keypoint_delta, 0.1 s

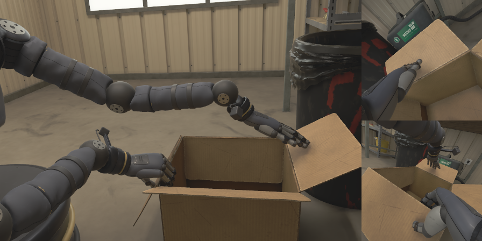R -82 455 777, 26 89 39, 94 -32 9, 32, tips 15 18 124, 21 68 126, 4 62 126, -12 58 122, -28 60 110. L 229 417 820, 11 99 -1, -99 11 7, 28, tips 56 -104 74, 26 -141 101, 5 -153 102, -17 -145 97, -40 -122 85. Camera 700, -2 34 94, 100 7 0

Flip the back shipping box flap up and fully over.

R499497500495503500506499501t500497500i500503500m500503500r500505500l500505500 L476487509507499498498499498t501500499i500499498m499500501r500500500l500499500
